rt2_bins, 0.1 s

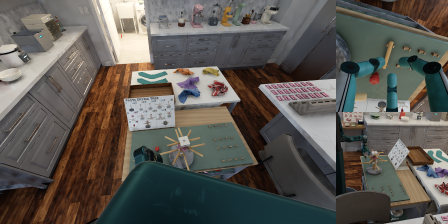R 205 -303 119, 15 -10 -98, 98 12 14, 29, tips 0 -23 153, 19 11 152, -20 11 153. Base. Head -75 50. Camera 50 -75 975, 16 -62 -77, -97 -25 0

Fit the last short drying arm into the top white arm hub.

0 130 127 120 132 137 143 205 128 128 128 128 128 128 128 128 128 128 128 128 128 128
